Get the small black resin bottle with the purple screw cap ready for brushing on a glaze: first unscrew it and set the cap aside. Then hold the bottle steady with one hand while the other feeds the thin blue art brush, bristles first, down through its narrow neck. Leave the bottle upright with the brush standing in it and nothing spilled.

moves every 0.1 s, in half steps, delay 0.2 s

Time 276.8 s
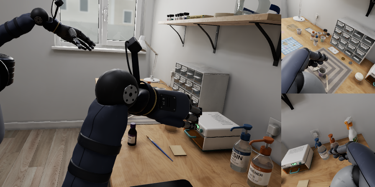C516 R525545377509553584600495493096t515488623i521606624m504606625r487607622l472604602e470593312 L441520504574564477470501405096t515512623i521394624m504394625r487393622l472396602e327529489

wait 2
Li501500500r500511501l500502501
Li502500500m501500500r500542494l502524507
Li502500500m502500500r502563467l506554496
Lr503549448l507560468
Ll505536455
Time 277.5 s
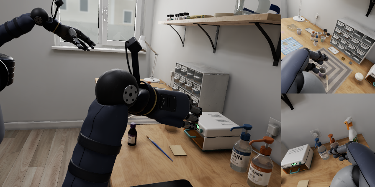C516 R525545377509553584600495493096t515488623i521606624m504606625r487607622l472604602e470593312 L441520504574564477470501405096t515512623i523395624m505394625r487425619l473413608e327529489

Ll501509466
Ll500499485
Lt500499500i500502501m500501500r500499495l500499494
R499500502 L502500499502504501500t500491501i500512501m500509500
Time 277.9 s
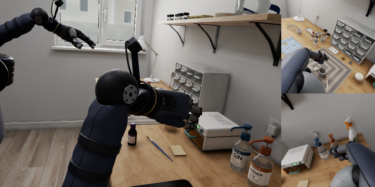C516 R525545377509553584600495493096t515488623i521606624m504606625r487607622l472604602e470593312 L441520504574564477470501405096t515512623i523394624m506394625r490461571l479462563e327529489

R498502506t500501500i500499500m500499500r500499500 L505502497506510500500t500488501i500514501m500512500
R495504511502500499500t500509501i500491501m500491500r500491500l500493504 L509506496510520501500t500486501i501511500m500512500
R493506517t500512501i500487501m500488500r500488500l500491505 L514512494516532503500t500488500i501510500m500512500
R491508524502500499500t500513501i500487501m500488500r500488500l501491504 L521514492520544502500t500487500i500511500m500512500
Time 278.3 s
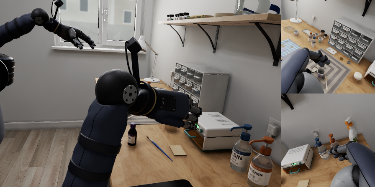C516 R525545378509553584600495492096t515489623i521604625m504605625r487606622l472604602e470593313 L442520504572565476465504407081t515502624i523408626m506404625r490460566l479461560e327529490

R487512531505500497500t500506500i500495500m500495500r500495500l501496502 L526514489525550501500t500486500i500511500m500512500
R484514539507500498500t500504500i500497500m500495500r500495500l500498501e484518512 L529516488527554500500t500495500i500505500
R483516543507500498500t500505500m500498500r500497500l500497501e488512499 L527516487529556502500t500490499i500504499m500505499r500500499l500500499
R483516545507500498500t500514500i500494500m500496500e487512500 L527516487529556502500t500499500i500504500m500504500r499500500l501500500
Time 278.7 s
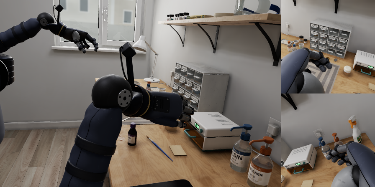C516 R522547384510550586600494492074t515503624i521590626m504593625r488593622l473594607e468596315 L447523501561571464435518426051t515486624i524421626m506419625r490460566l479461560e330533493

R482518547507500498500t500504500i500498500m500499500e485516508 L529516486529556502500t500501500i500501500m500501500r500500501
R479520550507500496500t500496500i500501500e488512499 L529516486529554502500t501487498i499508499m500508499r500500499l500500499
R479520550507500496500e487512502 L527516485529554500500t500499500i500501500m501500500r501500500l500500501
R482522547507500498500e483514508 L528516483529556500500t500490498i500505499m500505499r500500498l500500499
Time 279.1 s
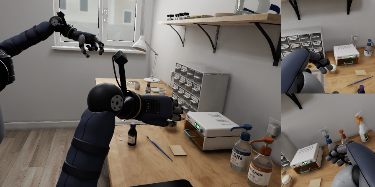C516 R518551394511545588599493492062t515511624i521587626m504589625r488590622l473591608e465599316 L452527498542580457411528465045t515483624i524424625m506423625r490460566l479461559e340537500

R482524547509500498500e487512502 L528516483529556502500t499506501i500497501m500498501r500500501l500500501
R483526545507500498500e489510495 L528516483529554502500
R483530543507500498500e491508495 L528516483529554502500t500506501r500500501
R484532541507500498500e486512498 L528516481527556502500i500499500
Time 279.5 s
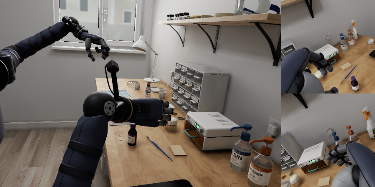C516 R514556405512540591599491491069t515505625i521589626m504590625r488590622l473591608e462601317 L457531494524589462405530511036t515478624i523427625m506426625r490460566l479461559e354537507

R484534541507500498500e488510497 L528516481527556502500
R484534541507500498500e490508499 L526516483529554502500
R484536539505500497500e492506498 L526516483529554502500
R482536541505500497500e491506502 L527518481527554502500
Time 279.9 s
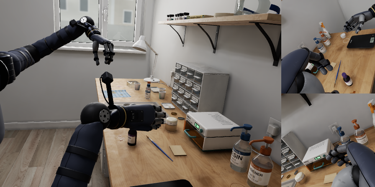C516 R511563415513535593599489490069t515505625i521589626m504590625r488590622l473591608e460603316 L463535491509596474419522555041t515481624i523425626m506425626r490460566l479461560e372536511

R484536541507500498500e495506503 L527520479527556502500
R484534541507500498500e491508510 L529524479523556500500
R484534539507500498500e477516520 L531528478519556499500
R484536539507500498500e467522526 L534536477513558500500
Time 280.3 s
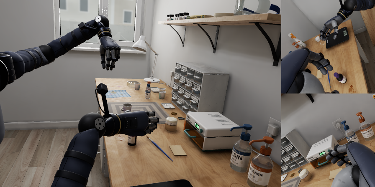C516 R507571424514531594599488490069t515505625i521589626m504590625r488590622l473591608e458605317 L469540487501600493450507586042t515481624i523425626m506425626r490460566l479461560e390534511

R484538539505500497500e464522529 L538542476504560499500
R485538537505500497500e467520528 L541546474502560501500
R487538536505500497500 L541548474500560500500
R490538533505500497500 L541548473500562500500e574498468
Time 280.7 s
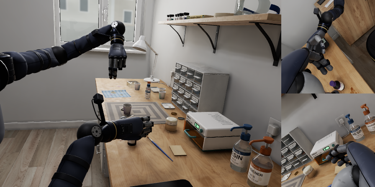C516 R504578433514526596598486489069t515505625i521589626m504590625r488590622l473591608e452609322 L477548482500600500493500600042t515481624i523425626m506425626r490460566l479461560e407534508

R492538529 L541548473500562500500e569486464
R495540524 L541548473501562498500e566468461
R498542522502502501500 L541548474501560498500e563452456
R499542518 L543546475501560498500e564446446
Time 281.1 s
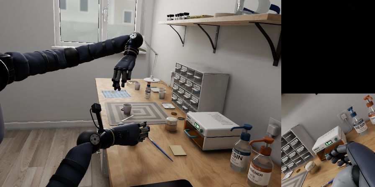C516 R502587440514523596598485489069t515505625i521589626m504590625r488590622l473591608e445612327 L486559477499600500539501592042t515481624i523425626m506425626r490460566l479461560e424534501

R499540516 L541548474500562500500e565450434
R502538513 L541548474500562500500e566460425
R503534511 L540548476501560498500e569470420
R504528509 L538546478501556498500e560484422
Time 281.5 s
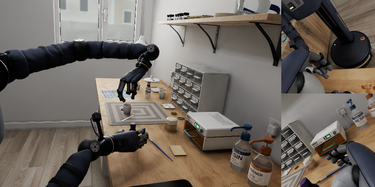C516 R502596445515523596598485488069t515505625i521589626m504590625r488590622l473591608e439615331 L495570471499600500577501564042t515481624i523425626m506425626r490460566l479461560e438523489

R502522507e499500502 L533540480500552500500e550500429
R500514506e507498498 L525530485500540500500e536508448
R501510504e509498496 L516520488500526500500e520506466
Re507498496 L508510494500514500500
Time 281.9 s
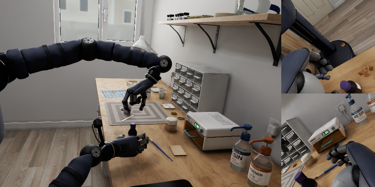C516 R502602446515522596598485488069t515505625i521589626m504590625r488590622l473591608e437615333 L503579466499600500596501528042t515481624i523425626m506425626r490460566l479461560e451520472

L502504499
hold
hold
R500500500m500499500l500498501
R498502508t500503500i500499500r500496500l500497501
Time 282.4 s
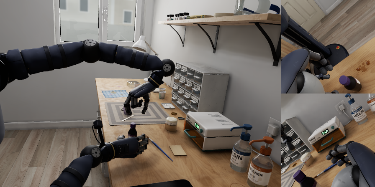C516 R502603447515522596598486488069t515505625i521589626m504590625r488590622l473591608e439615333 L505581465500600500598501519042t515481624i523425626m506425626r490460566l479461560e454521467

R495506517t501516500i500492500m500496500l500497501e503496511 L498502499
R491510531t500502500i500499500m500499500e509492519
R492512541t501515499i500492500m500494500e511490528 L499504502t500498500i500501500m500501500
R495514546t499494500i500501500m500498500e513486533 L498506501t500499500e497508510
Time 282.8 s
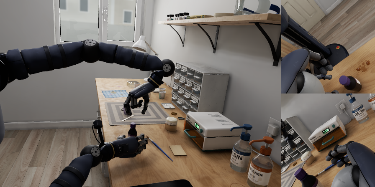C516 R502604450515523596598485488057t516513625i521584626m504587625r488587622l472588609e439614334 L504581465500600500598500519042t515481624i523425626m506425626r490460566l479461560e454521467

R499512546e517484534 L498508501e497510512
R502510542m500501500e518482532 L498508501e497508510
R504508537t500503500i500496500m500496500r500496500l500497500e521480529 L498508499e497508510
R503506526t500503500i500496500m500495500r500495500l500496500e519484520 L496510501
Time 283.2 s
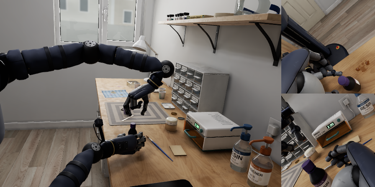C516 R501607460515522596598485488060t515510625i521585626m504585625r488586622l472588609e442611341 L504583465500600500598500520040t515480624i523426626m506426625r490460566l479461560e454523468

R502504515t500503500i500496500m500495500r500495500l500496500e513490512 L496512501
R502500507t500503500i500495500m500495500r500495500l500496500 L496514501
Ri500495500m500495500r500495500l500496500 L495514503
Rt500503500i500495500m500495500r500495500l500497500 L495512503
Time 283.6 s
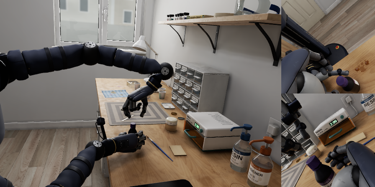C516 R502608465515522596598485488053t515512625i521580626m504579625r488581622l473583610e445608346 L503585465500600500598500520040t515480624i523426626m506426625r490460566l479461560e453524470

Rt500504500i500494500m500495500r500495500l500497500 L496510501
Rt500504500i500494500m500495500r500495500l500497500 L496510499
R500500500t500505500i500494500m500495500r500495500l500497500 L496510501
Rt500506500i500494500m500495500r500495500l500497500 L498508501
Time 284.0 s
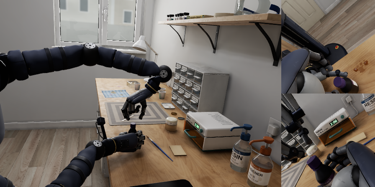C516 R502608465515523596598485488041t515517625i521573626m504573625r488574622l472579610e446608346 L502588466500600500598501520040t515480624i523426626m506426625r490460566l479461560e453525471

Rt500501500i500498500m500495500r500495500l500496500 L498508501
R500502500t501509498i500495498m500498499r500493500l500492500e507498498 L498506499
R500504500t502524494i500488497m500495498l500490500e512496495 L498504499
R501508498t503538487i499481494m500492496e512496495 L498502499
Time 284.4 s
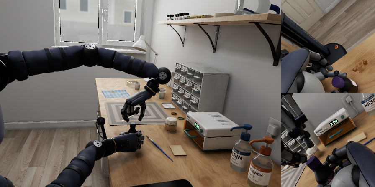C516 R502608465515522596598486488036t515518625i521569626m504568626r488568622l472574610e446608346 L502590466500600500598500520040t515480624i523426626m506426625r490460566l479461560e452526472

R501510498t503540485i499478493m500490496r500494498e507496496
R501510498500500500500i499476492m500488496r500493498l500498500e505498497 L500502500
Re501500498
Rr501494498
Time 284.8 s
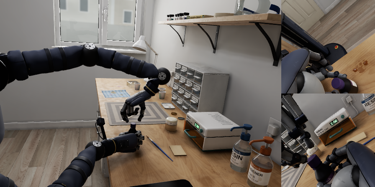C516 R502608465515522596598485488032t517522624i522569626m504569625r487565622l472565610e448607346 L501590466500600500598500520040t515480624i523426626m506426625r490460566l479461560e452526472

Rt501538485r501494498
Lt500496500i500505500m500505500
L502506501t500495500i500506500
L502512501i500505500m500505500
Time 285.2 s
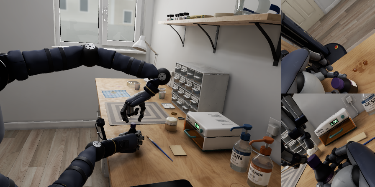C516 R502608465515522597598485488032t517522624i523569626m504569625r488564622l472564610e448607346 L501591466500600500598500520039t515480624i523426626m506426625r490460566l479461560e452526472

L500518500i500503499m500502499
L500522500t501489497i500507498m500506498r500500498l500500498
L499520502t500498500i500502500m500502500r500500499l501500500
L502516501t500493499i500503500m500504500r500500498l501500499
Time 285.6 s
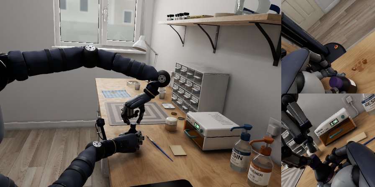C516 R502608465515522597598485488032t517522624i523569626m504569625r488564622l472564610e448607346 L501594466500600500598500520028t515475624i523433625m506432625r490460566l479461560e452528472

R502508499 Lt499503501i500497501m500497501r500500501l500500501
Rt500539485m501488496
Lt499504501
Lt500501500i500505500m500505500
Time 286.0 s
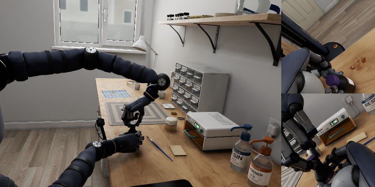C516 R502608465515522597598485488032t517522624i523569626m504569625r488564622l472564610e448607346 L502596466500600500598500520023t515472624i523434625m506434625r490460565l479461559e453530472

hold
Lt500499500i500506500m500505500
Lm500505500
Lt500496499i500502499m500501499
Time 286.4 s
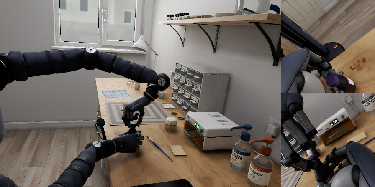C516 R502608465515522597598485488032t517522624i523569626m505569625r488564622l472564610e448607346 L501596466500600500598500520022t515474624i523437626m506437625r490460566l478461560e453530472

Lt501485496i499507497m500505497r500500498l501500498
Rt499538485 Lt502478493i498511496m500508496r500500497
Lt502484496i499509497m500506498r500500497l501500497
Lt502482494i498511496m500507497r500500497
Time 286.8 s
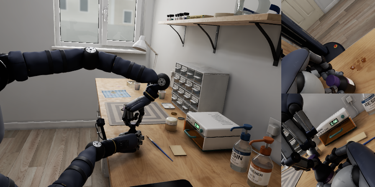C516 R502608465515522597598485488032t517522624i523569626m505569625r488564622l472564610e448607346 L501596466500600500598500520017t515471624i524439625m506440624r490460565l479461559e453530472

Lt502478492i498513495m499509496r500500497l501500497
Lt502476491i498514495m499510495r500500497
Lt502475491i497516495m499511495r500500497l500500498
L500502500r500500497l500500498
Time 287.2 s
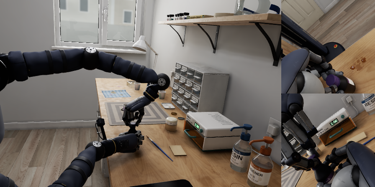C516 R502608465515522596598485488032t517522624i523568626m505569625r488564622l472564610e448607346 L501596466500600500598500520015t515470624i524439625m506441624r491460561l479461555e453530472

L499504502l500500498
L502506501
L502510501t503473489i498517493m500511495r499499499l500499499
L502510501500492500500t504469487i497519492m500513494
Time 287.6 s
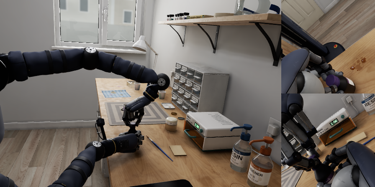C516 R502608465515522596598485488032t516522624i523568626m505569625r488564622l472564610e448607346 L501597466500600500598500520015t515470624i523439626m505442624r491460558l479461553e453530472

L502510501500478500500t504466485i497520491m500514493r500499499l500499499e494502505
L502510501500466500500t504465484i496521491m500515493r500499499l500499499e493502508
Rt498538485 L502508501500462500500r500498499
L502508501500464500500i496519492l500499499
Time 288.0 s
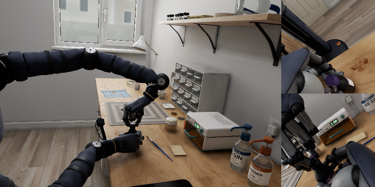C516 R502608465515522596598485488032t516522624i523568626m505569625r488564622l472564610e448607346 L501597466500600500595500530014t514469624i525440625m505442624r490459557l479460552e453530473

R502508501 L502508499500464500500t509466485
L504508499500462500500t510467486r499499499e483514524
L504508499500462500500t511469487i497517493m500515493
L504508499500470500500t512470488i497516494m500514493
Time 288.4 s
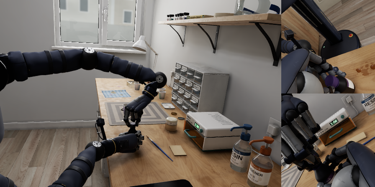C516 R502608465515522597598485488032t516522624i523569626m505569625r488564622l472564610e448607345 L501597466500600500583500555013t509469623i524441625m505441624r490458556l478458551e450531476

L504508499t514472489i496514494
Lt515473490
Lt515474491i496513495m499513494
Ri497475491m500487495r501493498 Lt515475491m499512494
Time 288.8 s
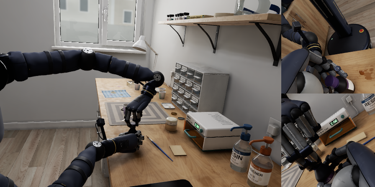C516 R502608465515522597598485489032t516522624i523569626m505569626r488565622l472564610e448606345 L501597466499600500573500568013t508469623i525442625m506441624r489457556l478458551e448532480

L504508501500490500500t516474490
L504508499500474500500t515475491
L504510501500464500500
L501510502500462500500i495516493m499509496
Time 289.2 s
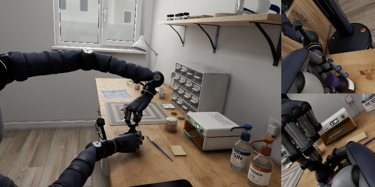C516 R502608465514522597598485489032t515522624i521569626m504569626r488565622l472564610e448606345 L502597466500600500570500572012t511468623i526441625m506443624r489457556l478458551e448532480

L502510501500470500500
Lt517476491i495517493m500509496
L504508501498494499500
Lt517477490i495519492m500504498
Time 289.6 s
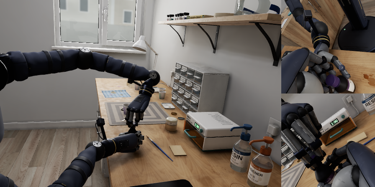C516 R501608465514522597598485489032t515522624i521569626m504569626r488565622l472564610e448606345 L502597466500600500552500585010t509467623i526440625m505445623r489457556l478458551e444532485

L499508504500498500500t516477491m500502499
Lt516479492i494517493m500501500
Ri499476492 Li494519492
Lt508489497i497510497m500501500
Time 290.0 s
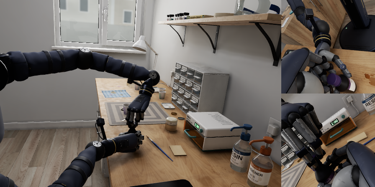C516 R501608465514522597598485489032t515522624i521569626m504569625r488565622l472564610e448606345 L502597465500600500552500586008t512467623i526439626m506448622r489457556l478458551e443532485

Lt499500500i502501500
L497504503t500501500i501499500m500499500
L497502503t501502500i501498500m500497500
L497498503500506500500t502503500i501496500m500496500
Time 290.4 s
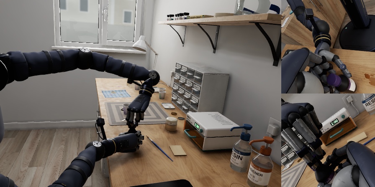C516 R501608465514522597598485489032t515522624i521569626m504569625r488565622l472564610e448606345 L502597465500600500551500586010t510468623i526438626m506447622r489457556l478458551e443532485

L497494503500520500500t503508500i500492499m500488501r500501502l500501501
L499488502500538500500t505513501i499489499m500480502r500502506l501502505
L499484502499554502500i498492500m500481502r500501504l500501504
L501480502501564502500t502504501i498496500m500491501l501502504e531490457
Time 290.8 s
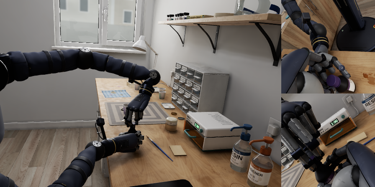C516 R501608465515522597598485489032t515522624i521568626m504568625r488564622l472564610e448606346 L501596466501600500560500580025t512474623i526432625m506438623r490458557l478459551e443532485

L502480501502572501500m501499501r501502503l501501504e531482457
L502482501500568500500i499500500m501502501r501502504l501500504e520482466
L500492500500556500500t500499500
L500498500500536500500m500501500r500500502
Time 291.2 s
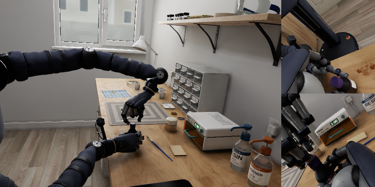C516 R501608465515521597598485488032t515522624i521568626m504568625r488564622l472564610e448607346 L501592466500600500591500541041t515481624i524426625m506425625r490460562l479461557e450530477

L502500501501516502500l500500501
Lr500499501
hold
Lr500499501
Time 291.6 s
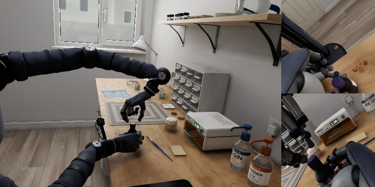C516 R502608465515522597598485488032t515522624i521568626m504568625r488564622l472564610e448607346 L501590466500600500598500519040t515481624i524426625m507426625r491461565l479461559e452528474

L500502500
Lt500496500i500504500m500504500
L499506502t500495500i500505500m500505500
L499514504i500505500m500505500
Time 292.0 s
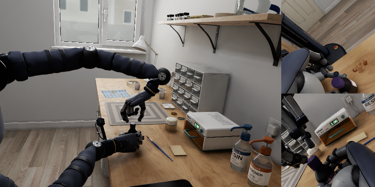C516 R502608465515522597598485488032t515522624i521568626m504568625r488564622l472564610e448607346 L501591466499600501598500519039t515480624i524426625m507426625r491460566l479461560e452529473

L499520504t500499500i500501500m500501500
L501522504t501492499i499504499m500504499r499500499l500500499
L501520502t500498500i500501500m500501500r499500500l501500500
L499516502t500495499i500504499m500504499l500500499
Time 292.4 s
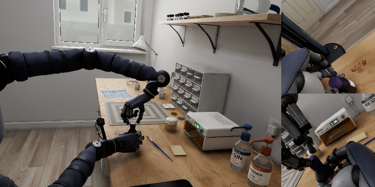C516 R502608465515522597598485488032t515522624i521568626m504568625r488564622l472564610e448607346 L501594466500600501598500519030t515476624i524431625m506431625r491460566l479461560e452530474

L499510502t500502500i500499500m500499500r500500501l500500501
hold
Lt500502501
Lt500498501i500503501m500504501
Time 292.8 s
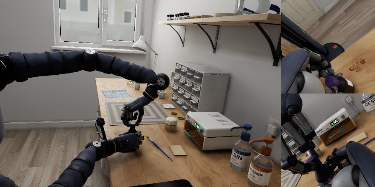C516 R502608465515522597598485488032t515522624i521568626m504568625r488564622l472564610e448607346 L501596467499600500598500519025t515473624i523433625m506433625r490460566l478461560e452532474

Lt500492500i500508500m500507500l500500499
Lt501489498i500504499m500505499r500500499
Lt502477492i499509497m499509496r500500497l501500497
Lt504465484i498513494m499515492
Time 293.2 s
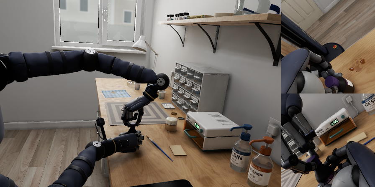C516 R501608465515521597598485488032t515521624i521568626m504568625r488564622l472564610e448607346 L501596467500600500598500519019t515472625i523437625m507437625r490460566l478461560e452532474

Lt504464483i498515494m499516492r500500497l501499497
Li498516494m499518491r500500497
Lr500500497l500500498
Lr500500497l500500498
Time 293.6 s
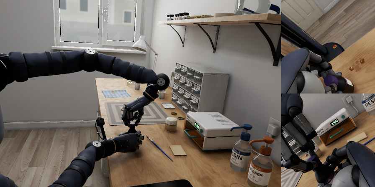C516 R501608465515521597598485489032t515521624i521568626m504568625r488564622l472564610e448607346 L501597467500600501598500519014t516468624i524439624m506438625r490460563l479460556e452532474

Ll500500498
Lr500499497l500499498
L500502500
L500504500r500499498l500499498
L498506499
L498508499500498500500
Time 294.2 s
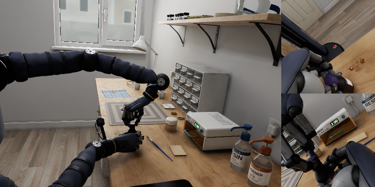C516 R501608465515521597598485489032t515521624i521568626m504568625r488564622l472564610e448607346 L501597467500600501598500519013t516468624i524440624m505438624r490459558l478459553e452532474

L500508500498484499500t503465483r500499499
L499508502498470499500
L499508502500464500500e492502512
L498508499499462502500e495500511
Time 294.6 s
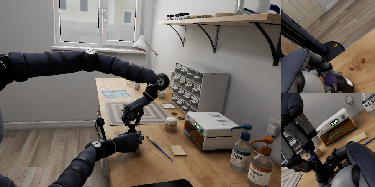C516 R501608465515521597598485489032t515521624i521568626m504568625r488564622l472564610e448607346 L501597467500600500597500524013t515468624i524440624m505438624r490458557l478459552e452532475

L499508498499462502500
L501508498500462500500t510465484i497512495m500519491r499499499l500500499
L501508498500462500500
L500508500498466499500
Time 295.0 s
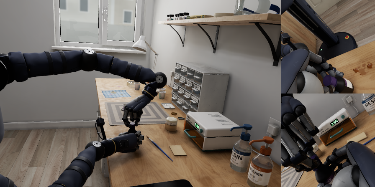C516 R501608465514521597598485489032t515521624i521568626m504568625r488564622l472564610e448607345 L501597467500600501587500549013t509467623i524442623m505437625r490458556l478459551e450532477

L501508498498478501500t514465484i497512495
hold
hold
L501508496500484500500
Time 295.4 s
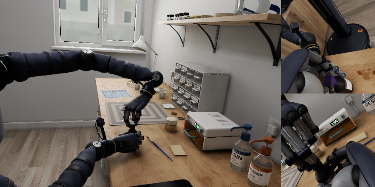C516 R501608465514521597598485489032t515521624i521568626m504568625r488564622l472564610e448607345 L501597467500600500573500568013t509467623i524443623m505437625r489457556l478459551e447533482

L501508498500468500500t515465483i497512495m500520490
L501510498500462500500
L501510498500464500500e481496523
L503510497499476502500t518465483i497510496
